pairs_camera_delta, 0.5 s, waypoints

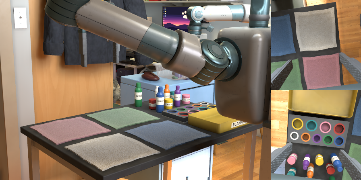R 276 -103 1793, -1 97 22, -78 13 -61, 128. L -127 -103 1357, -1 98 22, -77 14 -63, 128. Base. Camera 1274, 1 -98 -22

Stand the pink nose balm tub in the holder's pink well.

R: position x=-2 y=+23 z=+68 rotation rx=+0.0 ry=+0.0 rz=-0.1 grip=-31 | L: position x=+0 y=+0 z=+0 | base forward=+0 left=+0 turn_left=+0.0
